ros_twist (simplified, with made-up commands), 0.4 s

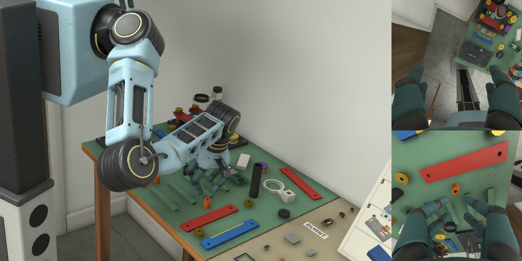R 235 -353 64, 13 17 -98, -79 61 0, 26, tips 19 -21 131, 19 21 131, -19 21 131, -19 -21 131. L 398 106 438, 0 0 -100, 0 -100 0, 112, tips 19 66 131, 19 -66 131, -19 -66 131, -19 66 131. Base. Camera -736 -825 759, 79 42 -45, 50 -86 8

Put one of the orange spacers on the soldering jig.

right_twist: {linear: {x: 0.000, y: 0.000, z: -0.008}, angular: {x: 0.00, y: 0.00, z: 0.00}}
right_gripper: {position: 0.026}
right_thumb: {thumb_x: 0.000, thumb_y: 0.000, thumb_z: 0.000}
right_index: {index_x: 0.000, index_y: 0.000, index_z: 0.000}
right_middle: {middle_x: 0.000, middle_y: 0.000, middle_z: 0.000}
right_ring: {ring_x: 0.000, ring_y: 0.000, ring_z: 0.000}
left_twist: {linear: {x: -0.001, y: 0.000, z: 0.000}, angular: {x: 0.00, y: 0.00, z: 0.00}}
left_gripper: {position: 0.112}
left_thumb: {thumb_x: 0.000, thumb_y: 0.000, thumb_z: 0.000}
left_index: {index_x: 0.000, index_y: 0.000, index_z: 0.000}
left_middle: {middle_x: 0.000, middle_y: 0.000, middle_z: 0.000}
left_ring: {ring_x: 0.000, ring_y: 0.000, ring_z: 0.000}
cmd_vel: {linear: {x: 0.000, y: 0.000}, angular: {z: 0.000}}
